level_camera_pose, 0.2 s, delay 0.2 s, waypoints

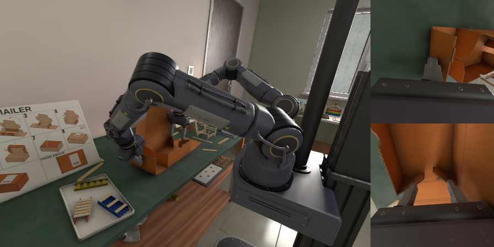R -12 381 957, -2 100 2, -86 -2 51, 65. L -161 412 698, 25 87 42, 44 -49 75, 0. Base. Camera 461, 3 30 95, 100 -9 0
R497595489498600502414498551065 L460603425525587542544451575000 B500500500

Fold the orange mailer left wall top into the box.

R497598489499600500414499551065 L464595431525587542544451575047
